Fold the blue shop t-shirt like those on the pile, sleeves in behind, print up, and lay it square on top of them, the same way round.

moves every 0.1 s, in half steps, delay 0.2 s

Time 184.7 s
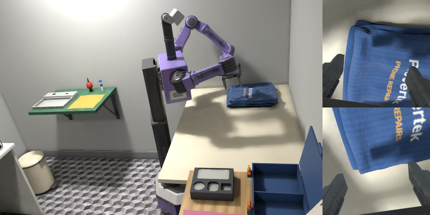C527 R590726732514599496596486476094e569653654 L602726779513599497596487476094e535617805

R496486502500488502500
R496480504498480502500
R494478504498478502500
R494478504498474502500
R492476504498474502500
R492474502498470502500
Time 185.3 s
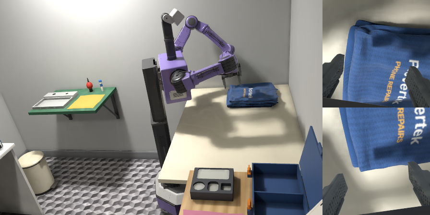C527 R589723733513599497598487486094e568651654 L602726779513599497596487476094e535617805

R492470504498470502500
R492468504498468502500
R492468506498466502500
R492468506498464502500
R490466504498462502500
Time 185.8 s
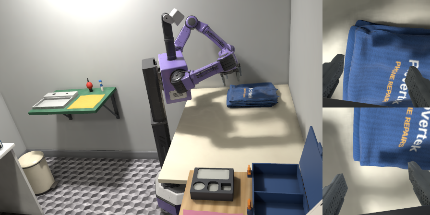C527 R588718734512599498599488507094e567648653 L602726779513599497596487476094e535617805

R490464504498460504500
R488462504498460504500
R490462506498460504500
R488462506498458502500
R490460506498458502500
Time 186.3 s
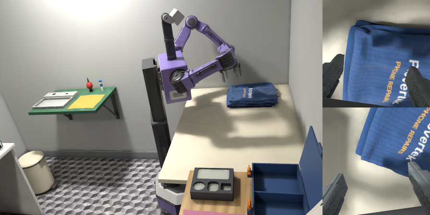C527 R585709735510599500592490538094e565643653 L602726779513599497596487476094e535617805

R488460506498458504500
R488460506498458504500
R488460506498456504500
R488462506498456502500
R490462506496458502500
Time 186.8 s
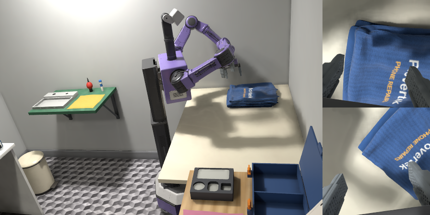C527 R583701736508600502577493564094e563639653 L602726779513599497596487476094e535617805

R490462506496458502500
R490462504496460504500
R490462504498460504500
R488464504498462504500
R490466504498462502500
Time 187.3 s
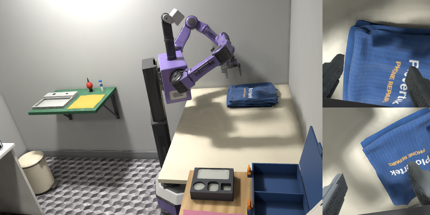C527 R581692738505600502549496587094e561635654 L602726779513599497596487476094e535617805

R490468504498464502500
R492468504498466502500
R492470504498468502500
R492470504498470502500
R492474504498472502500
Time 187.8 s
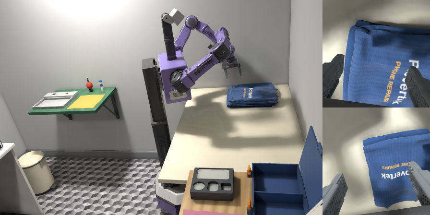C527 R578685739502600501524498597094e559632656 L602726779513599497596487476094e535617805

R492476504498474502500
R494478502500476502500
R494480502500478502500
R496482502500480502500
R496488502
